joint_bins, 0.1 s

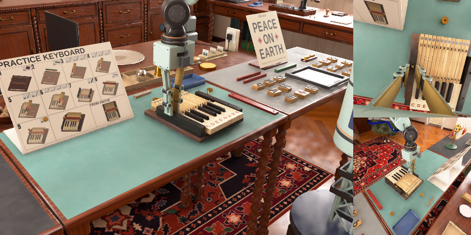R joints 36 49 99 0 32 52, 687 -472 79, 0 0 -100, -100 -6 0, 21. Torso joints 166. Base. Camera 1451 386 624, -60 -66 -45, -75 66 3

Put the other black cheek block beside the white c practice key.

128 128 128 128 128 128 54 128 128 128 128
